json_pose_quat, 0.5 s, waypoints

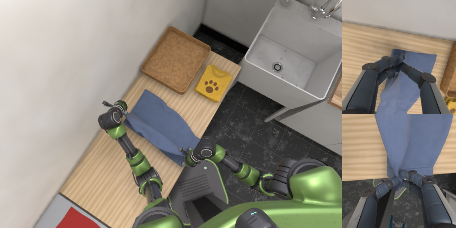R 274 50 152, 19 18 -97, 68 -74 0, 0, tips 0 -5 142, 12 8 144, -12 8 144. L 593 318 228, 16 14 -98, 72 -70 2, 0, tips 0 4 142, 12 -7 145, -12 -7 145. Base. Camera 239 137 1373, 23 -6 -97, -29 -96 0
{"right": {"position": [0.274, 0.050, 0.152], "rotation": [0.048, -0.924, -0.360, -0.123], "gripper": 0.000, "thumb": [0.000, -0.005, 0.142], "index": [0.012, 0.008, 0.144], "middle": [-0.012, 0.008, 0.144]}, "left": {"position": [0.593, 0.318, 0.228], "rotation": [0.034, -0.915, -0.388, -0.103], "gripper": 0.000, "thumb": [0.000, 0.004, 0.142], "index": [0.012, -0.007, 0.145], "middle": [-0.012, -0.007, 0.145]}, "base": [0.000, 0.000, 0.000]}

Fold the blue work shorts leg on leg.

{"right": {"position": [0.251, 0.075, 0.179], "rotation": [0.052, -0.922, -0.363, -0.125], "thumb": [0.000, 0.014, 0.130], "index": [0.012, -0.010, 0.135], "middle": [-0.012, -0.007, 0.136]}, "left": {"position": [0.552, 0.362, 0.271], "rotation": [0.040, -0.918, -0.380, -0.106], "thumb": [0.000, -0.011, 0.134], "index": [0.012, 0.007, 0.139], "middle": [-0.012, 0.006, 0.139]}}
